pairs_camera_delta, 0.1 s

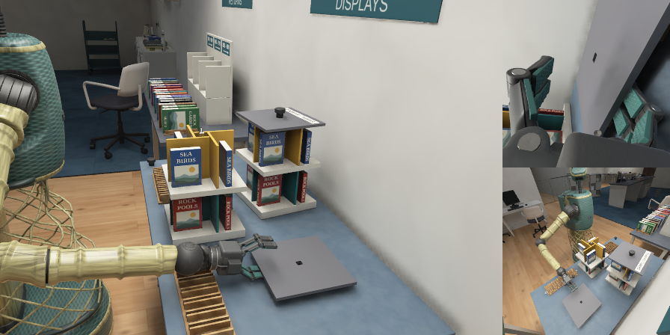R 45 258 1099, 93 7 36, -21 92 34, 88. Base. Camera 725, 4 -92 -39

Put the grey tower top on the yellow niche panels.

position x=-1 y=-1 z=-1 grip=-40 | base forward=+0 left=+0 turn_left=+0.0
